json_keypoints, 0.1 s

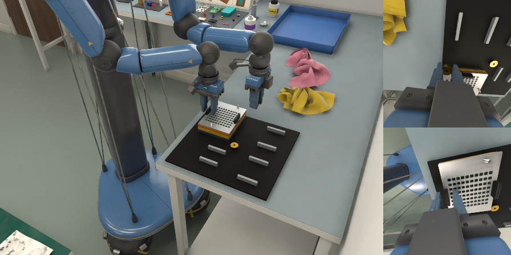R 331 147 59, 0 0 -100, 94 35 0, 28. L 449 260 93, 0 -1 -100, 26 -96 1, 24. Base. Camera 1072 -511 822, -60 46 -65, 64 77 -5
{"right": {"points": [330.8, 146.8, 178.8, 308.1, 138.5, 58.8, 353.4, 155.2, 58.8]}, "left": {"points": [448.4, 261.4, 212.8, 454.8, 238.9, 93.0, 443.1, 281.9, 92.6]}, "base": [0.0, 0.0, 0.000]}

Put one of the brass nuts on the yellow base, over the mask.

{"right": {"points": [330.8, 146.7, 182.7, 308.1, 138.4, 62.7, 353.4, 155.1, 62.7]}, "left": {"points": [448.5, 261.3, 213.2, 451.7, 250.6, 93.3, 446.4, 269.9, 93.1]}, "base": [0.0, -0.1, 0.000]}
